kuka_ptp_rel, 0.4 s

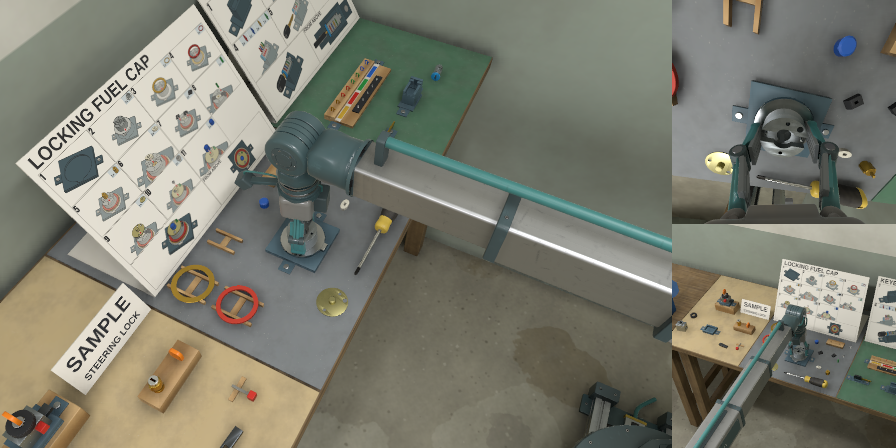R joints 28 90 200 178 0 -90 164, 792 -393 30, 0 -1 -100, -21 -98 1, 53. Torso joints 589. Base. Camera 748 157 828, -2 -58 -81, -100 2 1

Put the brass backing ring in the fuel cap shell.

PTP_REL {A1 0.00, A2 0.82, A3 -0.1, A4 0.0, A5 0.00, A6 -0.81, A7 -0.01}
GRIP(68.2)
